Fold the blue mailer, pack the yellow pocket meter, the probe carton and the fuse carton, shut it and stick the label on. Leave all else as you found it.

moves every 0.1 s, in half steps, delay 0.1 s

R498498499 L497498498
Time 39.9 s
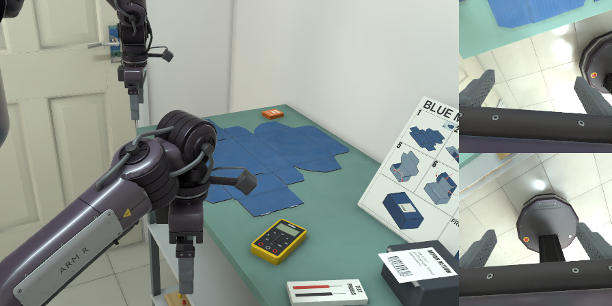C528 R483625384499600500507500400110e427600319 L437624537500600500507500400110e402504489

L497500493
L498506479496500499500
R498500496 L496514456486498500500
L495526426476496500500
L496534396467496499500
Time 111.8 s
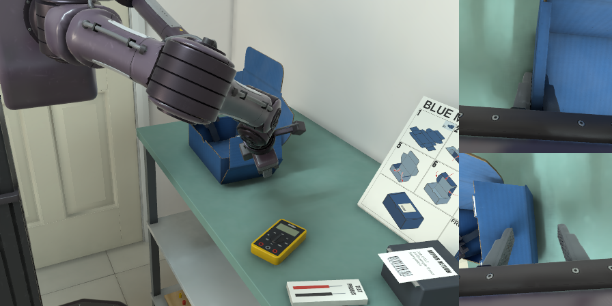C528 R520636492514572568532562428060e487549383 L491655560535592516542500409010e424551596

R479524541
R482514536502500501500
R482502536496498499500
R482492536491498496500
R480492540489500495500
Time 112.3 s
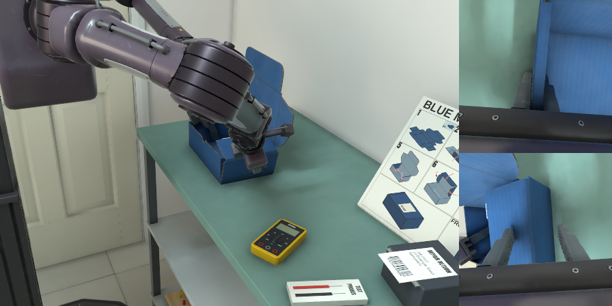C528 R515638503514571569532563429060e492551390 L491655560535592516542500409010e424551596

R480498540488500497500
R485504533485498494500e531492553
R488508528480498491500
R490512518472500488500
R494514508469500486500
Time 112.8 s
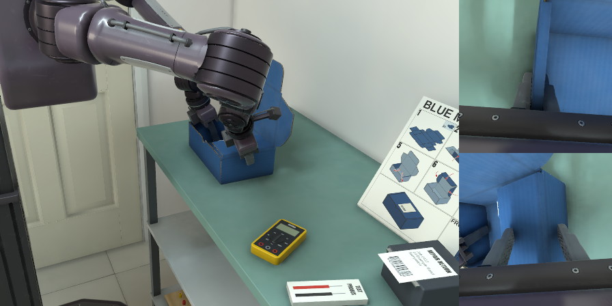C528 R512640511520582554537544418060e500549404 L491655560535592516542500409010e424551596

R497514505469500486500
R499512504469500486500 L500512500
R499510504467500485500e524486589
R501510503467500485500
R500510500466500486500e511504590
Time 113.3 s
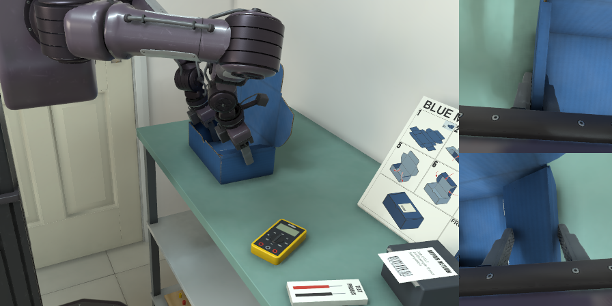C528 R511642511531590530541516410060e506546425 L491655560535592516542500409010e424552596

R500508500469500486500e504516583
R500504500481500492500e499512550
hold
R501500498498502499500
hold
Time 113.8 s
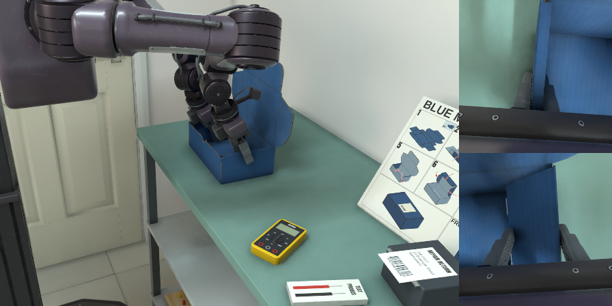C528 R511643512537591516541500409060e507548436 L491655560535592516542500409010e424551596

R501500498500500500500
hold
hold
hold
hold
R503506495502500501460
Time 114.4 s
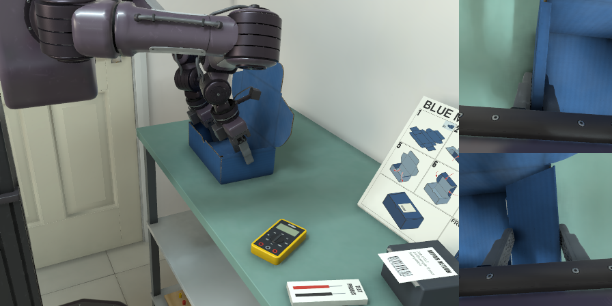C528 R511643512537591517541500409060e507548436 L491655560535592516542500409010e424551596

R508512491504500501460
R511514488504500501460
R511514488
R512516486
R512518486496500499460
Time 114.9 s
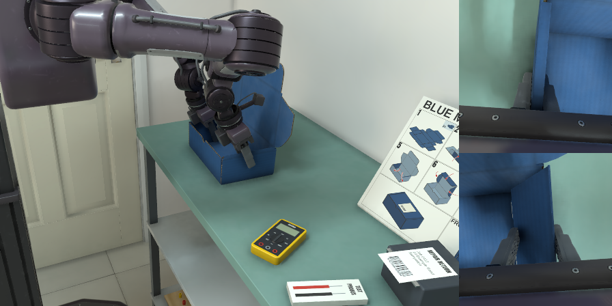C528 R514647508536591519541502409027e506549431 L491655560535592516542500409010e424551596

R511516491496500499469
R510518492497500498500
R507522497
R506526502
hold
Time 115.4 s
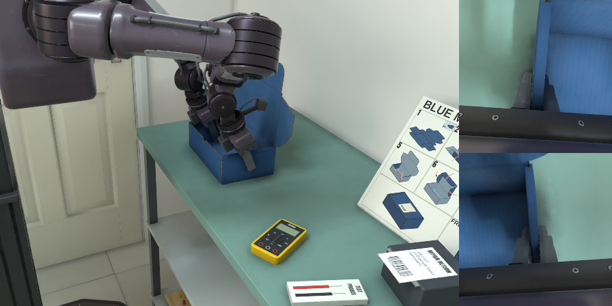C528 R516649507538591517542500409009e506550431 L491655560535592516542500409010e424552596

R503524502
hold
hold
R503528502499500502507
R503538502
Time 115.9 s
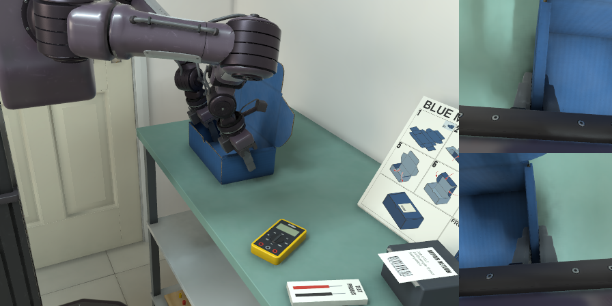C528 R516650507538591517542500409009e506551431 L491655560535592516542500409010e424552596

R502542501
R500542500
R498536499e496530502
R498530499e496532495
R499536497
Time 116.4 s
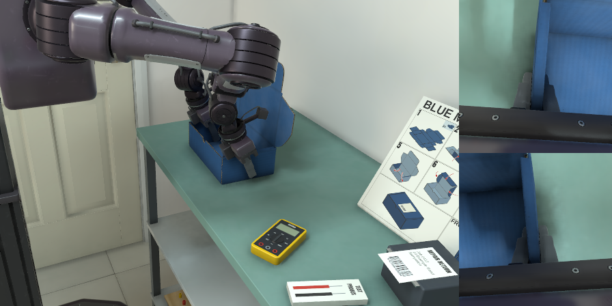C528 R516655507536592516542500409010e506555431 L491655560536592516542500409010e424552596

R499538497
R501536496501500496507
R502534497
R501522498
R500512500
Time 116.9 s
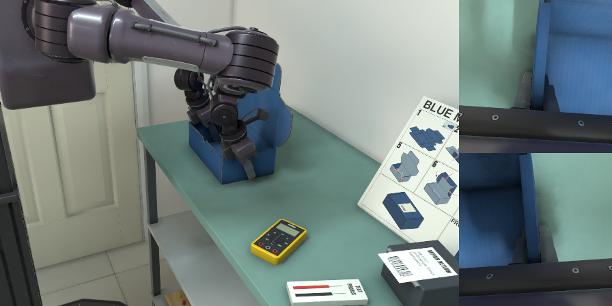C528 R516655507535592516542500409010e506556431 L491655560536592516542500409010e424552596

R500510500
R500510500
hold
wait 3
R500506500502500497540 L499508502502500497526
R500502500502500497540 L500504500
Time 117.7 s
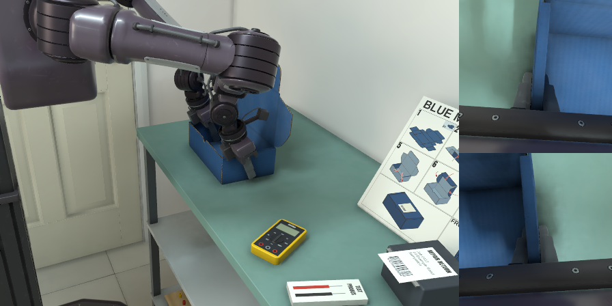C528 R516655507535592516542500409010e506556430 L491655560536592516542500409010e424552596

R500498500502500494540 L502498501
R502494501502500494540 L502494501
R500490500501500496540 L502490501
R498484499501500498540 L497484498
R494464498501500498540e502482497 L492454494
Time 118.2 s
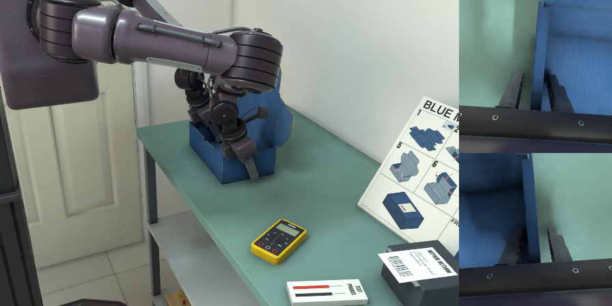C528 R516652507536592516542500409054e506555429 L492652560537591517542500409036e423551597

R489442498501500498540e502470497 L486422493
R485418494500500500534e504460491 L481398496499500502500
R483402486500498500500e501454484 L473392504498500503500e473444518
R487402467497494501500 L459408528498500506500e450450524
R492416441495488504500 L445436552496500509500e424468533
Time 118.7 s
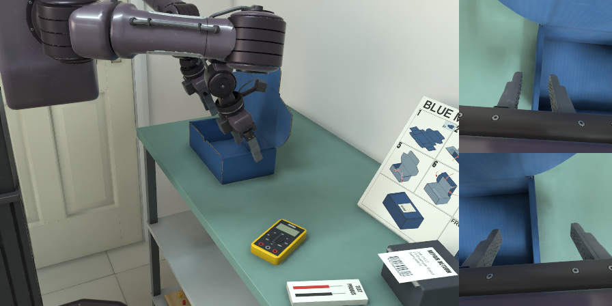C528 R513628501536592517545499411095e506543423 L484626563534593515541500409036e414537602

R501452413494482508500 L446470560497500508500e424490530
R509486395494480508500 L458492554499500504500e436502522
R512506384494478508500 L475500529e466502511
R514512384493476510500
R514512384493476510500
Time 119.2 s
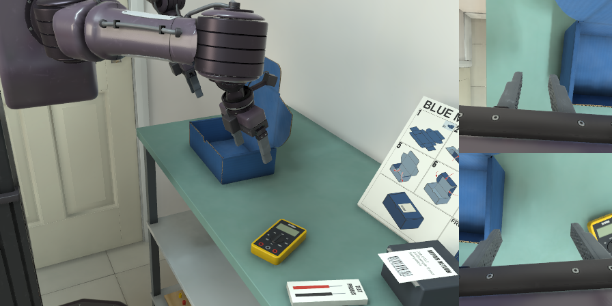C528 R516625475526595518561499421095e493542391 L476623573532594514541500409036e400536607

R513512385492476509500
R510510386493478507500
R512510387493480507500
R511510391494482505500
R512514401497486505500
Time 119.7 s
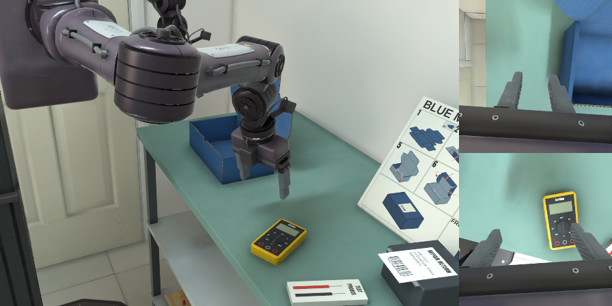C528 R520629443515597517576499435095e471545370 L476624572532594514541500409036e400536607

R510522422498492503500
R507526447
R503516475
R497504493
hold
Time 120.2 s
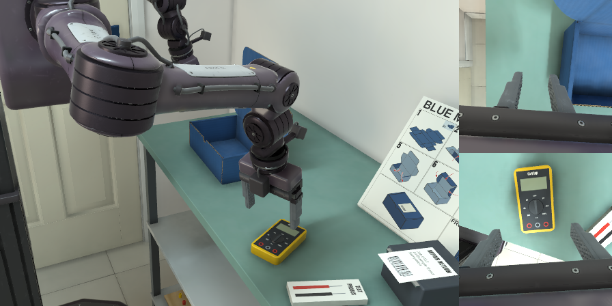C528 R522633430513598516578500438095e464546367 L477624572531594514541500409036e400536607

hold
hold
hold
L498498503
hold
hold
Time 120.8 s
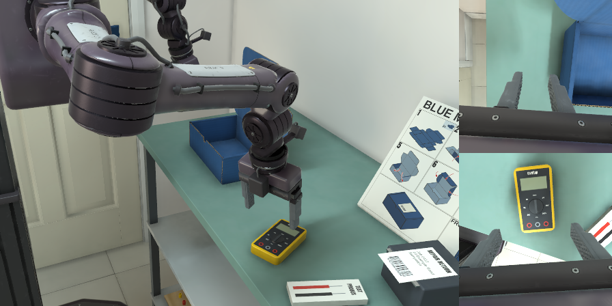C528 R522633431513598516578500438095e464546366 L477623573531594514541500409036e400536607

hold
R510524514
R522550527500498500500 L497500501
R525562531
R521564526
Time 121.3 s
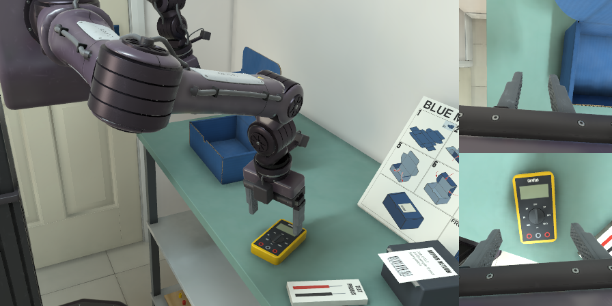C528 R527645436512598516579500438095e473547371 L477624573531594514541500409036e400536607

R511554515
R503542507
R498530503
R499520502e516500511
Re512496508
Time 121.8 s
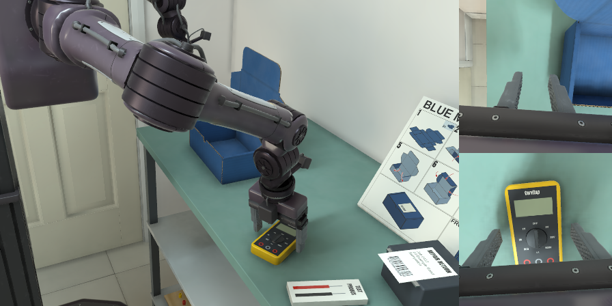C528 R528654438513598516579500438095e479548376 L476624573532594515541500409036e400536607

R499500502
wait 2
R497498501500500500460
R497498501500500500460
R497498501500500500460
hold
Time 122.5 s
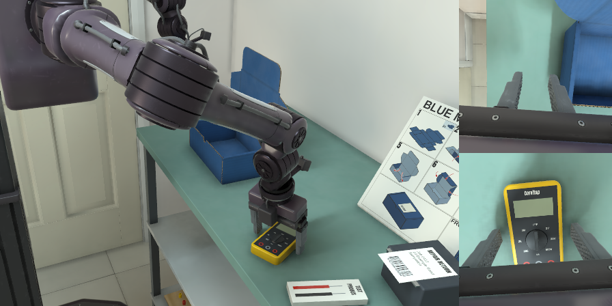C528 R528655438513598516579500438095e479548376 L476624573532594514541500409036e400536607

hold
R498498499500500500460
R498498499500500500460
R497498501500500500490
R499492502500500500490
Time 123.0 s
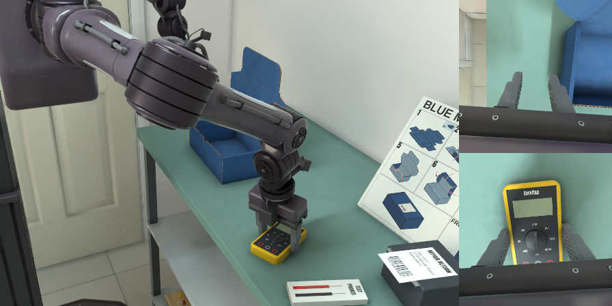C528 R528655438513598516579500438070e479548376 L476624573531594514541500409036e400536607

R499458502500500500490
R499418502
R497392505
R491384516498498499500
R482404551498486499500
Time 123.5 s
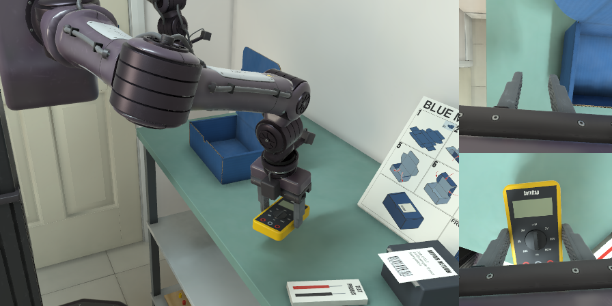C528 R528633439513598516579500439070e474546372 L476624573532594515541500409036e400536607

R473436588500474500500
R467468611500462500500e565482557
R465490619500454500500e572476569
R461498621500448500500
R459498620500444500500
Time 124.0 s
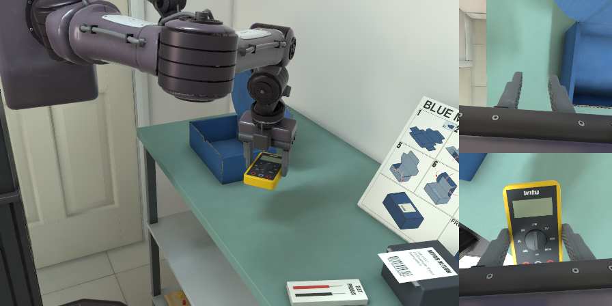C528 R519625469506598519596499473070e490541387 L477624573531594514541500409036e400536607

R460498618502444501500
R462498619503444499500
R462498619501446498500e548492613
R460498618500450500500e538486621
R460498618502456501500
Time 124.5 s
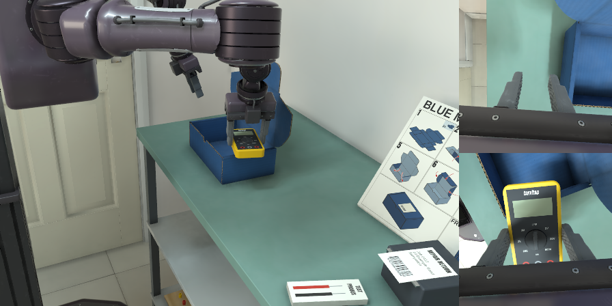C528 R509625502495598520597500525070e504538417 L477624573532594515541500409036e400536607

R464500616503464499500
R467510611501480498500
R471522599
R482536568500498500500e493520580
R495546535e497522547
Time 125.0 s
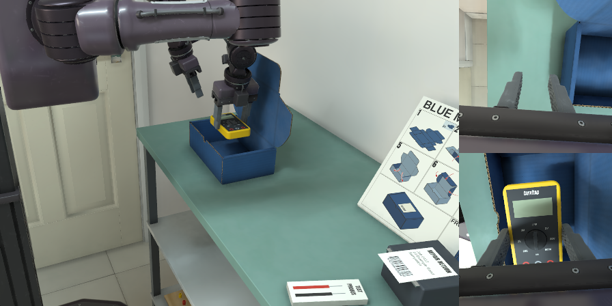C528 R500632532491598518591501543070e506541446 L476624574532594514541500409036e399536607

R502530511e498518520
Re502506504
R501498496
hold
R498504496
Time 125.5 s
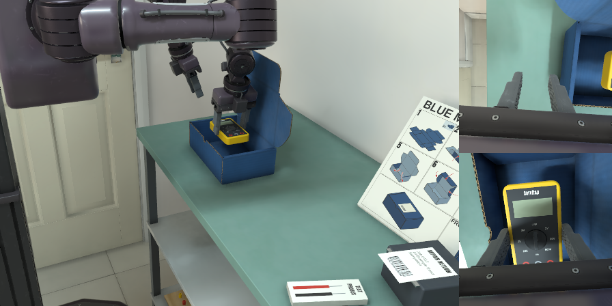C528 R501635532491598519591500542070e505543449 L476624573532594514541500409036e399536607

R498526496501502498500
R501550496
R499558494
R501556496
R498546496
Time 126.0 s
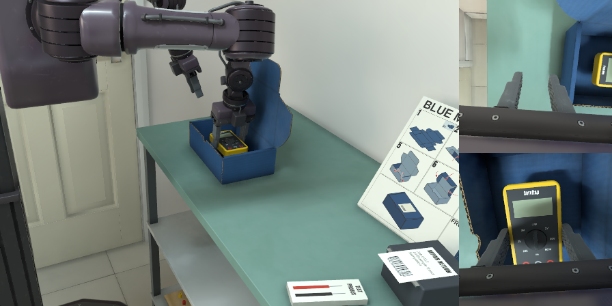C528 R501648532492598519591500541070e505550450 L476624573532594514541500409036e399536607

R498532496
R499520497
R499512497
hold
hold
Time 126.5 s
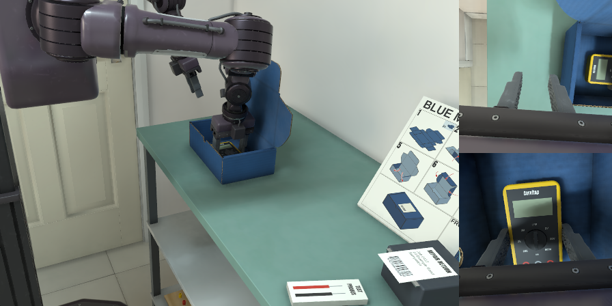C528 R501654532492598519591499541070e504554451 L476624573532594514541500409036e399536607

hold
hold
hold
R499498494
hold
hold
hold
R499500497500500500518
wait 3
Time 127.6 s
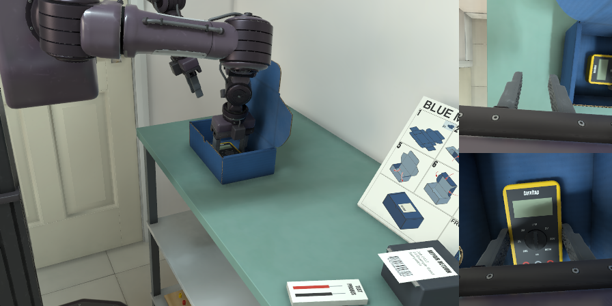C528 R501654531492598519591500541078e504554451 L476624573532594514541500409036e399536607

hold
hold
R499492497e500492500
R499460497e503474499
R498424499e504458491
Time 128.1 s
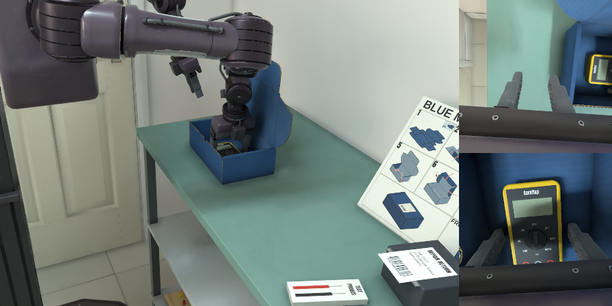C528 R501651531492598519591500541088e505551450 L476624573532594514541500409036e399536607

R501398496500504500500e506448485
R500392486500510500500e506450470
R511406456500522500500e507460444
R519432423499532502500e506470417
R526464399502540501500
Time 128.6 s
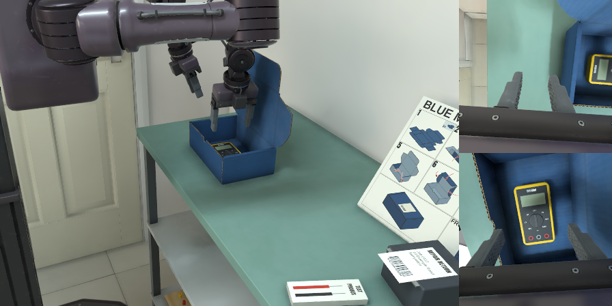C528 R504625523495598520597499526088e506539436 L476624573532594514541500409036e399536607

R529494384500544500500
R532504383500548500500
R530504385499552502500
R529506384499556502500e466506397
R529506384500556500500e457502403
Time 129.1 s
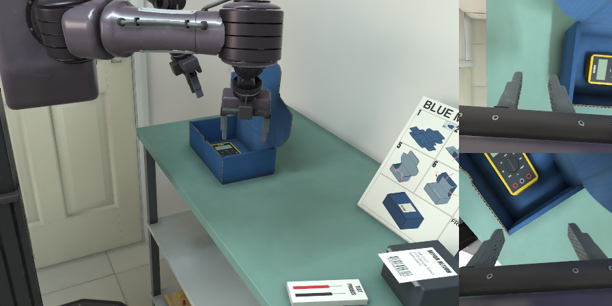C528 R512625494504598521599500484088e501541405 L476624573532594514541500409036e399536607

R529504384500558500500
R529504384498558499500
R530504385498558499500
R530506385499558502500
R528506386499556502500
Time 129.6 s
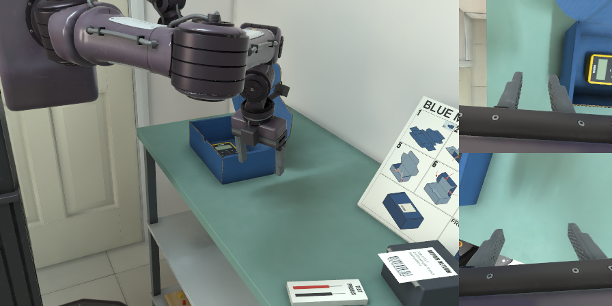C528 R522627458515598515570500429088e485544381 L476624573532594514541500409036e399537607

R529504384498556499500
R529504384498554499500
R526504384500548500500
R527504383500544500500
R528504386498540499500
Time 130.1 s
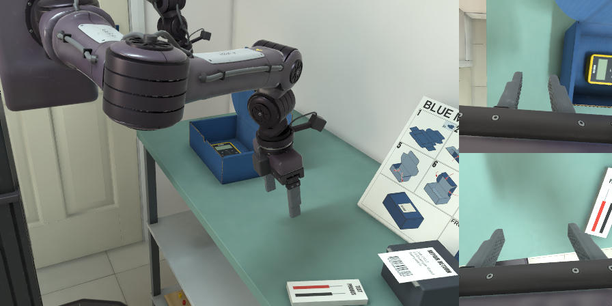C528 R530629425520598506528500404088e467547368 L476624573532594514541500409036e399537607

R526506392498534499500
R524510402500526500500
R518520425500514500500
R511530449
R503520475
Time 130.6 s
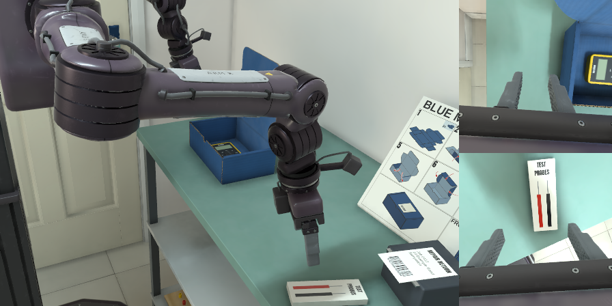C528 R536634401520598502509500400088e460547365 L476624573532594515541500409036e400537607

R499504494
hold
hold
hold
hold
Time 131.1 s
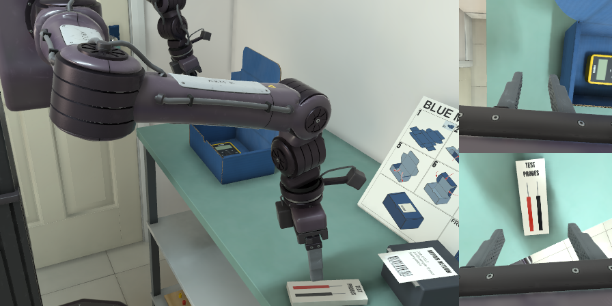C528 R537635401521598502509500400088e460547364 L477624573531594515541500409036e399537607

R496498502
R497496505
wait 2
R497498501
hold
R507510500500500500489
